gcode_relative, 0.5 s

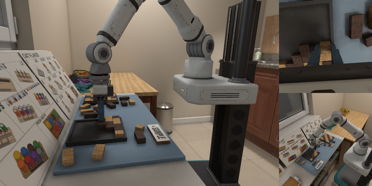R 530 313 42, 0 0 -100, 14 -99 0, 24. Camera 432 945 278, -6 -97 -23, -100 6 1

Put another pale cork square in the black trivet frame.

G91 G1 X0.0 Y-0.1 Z-1.4 A0.0 B0.0 C0.0 S39.3
